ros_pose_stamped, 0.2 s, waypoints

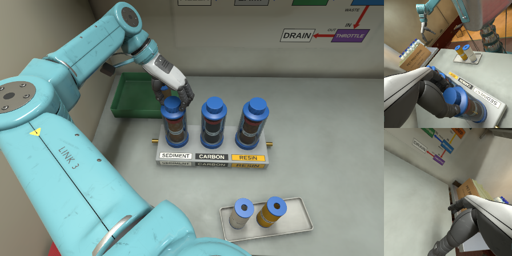R 460 -106 258, 0 0 -100, 100 0 0, 96, tips 15 -12 123, 21 106 124, 4 106 125. L 380 524 213, 0 0 -100, -24 97 0, 37, tips 15 -20 125, 21 -73 125, 4 -70 127. Base. Camera 70 256 671, 48 32 -82, 53 -85 -2
right_pose: {position: {x: 0.4602, y: -0.1058, z: 0.2580}, orientation: {x: -0.707, y: -0.707, z: 0.000, w: 0.000}}
right_gripper: {position: 0.0960}
right_thumb: {thumb_x: 0.0150, thumb_y: -0.0120, thumb_z: 0.1231}
right_index: {index_x: 0.0212, index_y: 0.1056, index_z: 0.1243}
right_middle: {middle_x: 0.0040, middle_y: 0.1063, middle_z: 0.1253}
left_pose: {position: {x: 0.3798, y: 0.5237, z: 0.2133}, orientation: {x: 0.119, y: -0.993, z: -0.002, w: 0.001}}
left_gripper: {position: 0.0369}
left_thumb: {thumb_x: 0.0155, thumb_y: -0.0197, thumb_z: 0.1250}
left_index: {index_x: 0.0211, index_y: -0.0728, index_z: 0.1254}
left_middle: {middle_x: 0.0038, middle_y: -0.0705, middle_z: 0.1266}
base: {forward: 0.0000, left: 0.0000, turn_left: 0.000}

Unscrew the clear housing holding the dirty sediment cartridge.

right_pose: {position: {x: 0.4603, y: -0.1054, z: 0.2580}, orientation: {x: -0.707, y: -0.707, z: 0.000, w: 0.000}}
left_pose: {position: {x: 0.3798, y: 0.5237, z: 0.2123}, orientation: {x: 0.128, y: -0.992, z: -0.002, w: 0.001}}
left_gripper: {position: 0.0199}
left_thumb: {thumb_x: 0.0205, thumb_y: -0.0657, thumb_z: 0.1050}
left_index: {index_x: 0.0201, index_y: -0.0428, index_z: 0.1144}
left_middle: {middle_x: 0.0048, middle_y: -0.0565, middle_z: 0.1196}
base: {forward: 0.0001, left: 0.0000, turn_left: 0.000}
